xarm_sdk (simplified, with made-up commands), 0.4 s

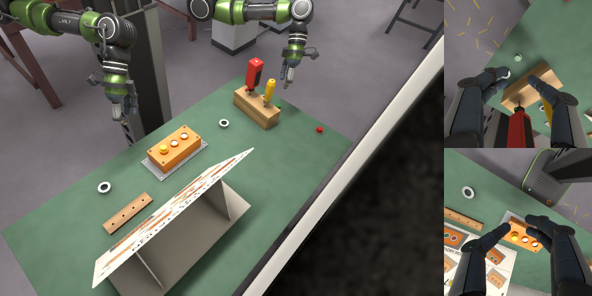R 221 -237 1032, 0 0 -100, -57 82 0, 24, tips 0 -21 145, 12 20 147, -12 20 147. L 439 306 995, 0 1 -100, 59 -81 -1, 32, tips 0 25 145, 12 -24 147, -12 -24 147. Base. Camera 777 -469 1604, -38 48 -79, 73 68 6
right.set_servo_cartesian([221.3, -237.4, 1031.8, -179.9, 0.1, -145.4])
right.set_gripper_position(161)
right.move_thumb(0.0, -20.9, 145.4)
right.move_index(11.5, 19.8, 146.7)
right.move_middle(-11.5, 20.3, 146.6)
left.set_servo_cartesian([439.4, 306.1, 994.9, -179.7, -0.2, 36.4])
left.set_gripper_position(214)
left.move_thumb(0.0, 24.7, 145.1)
left.move_index(11.5, -24.0, 146.7)
left.move_middle(-11.5, -24.3, 146.5)
base.move(0.0, 0.0, 0.0)

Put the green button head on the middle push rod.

right.set_servo_cartesian([222.8, -237.5, 1031.5, -179.9, 0.1, -145.4])
right.move_thumb(0.0, -20.4, 145.4)
right.move_index(11.5, 19.5, 146.7)
right.move_middle(-11.5, 21.0, 146.7)
left.set_servo_cartesian([441.3, 305.4, 958.9, -179.7, -0.1, 36.4])
left.set_gripper_position(213)
left.move_thumb(0.0, 24.7, 145.0)
left.move_index(11.5, -23.9, 145.9)
left.move_middle(-11.5, -24.4, 146.5)
base.move(0.1, 0.0, 0.0)
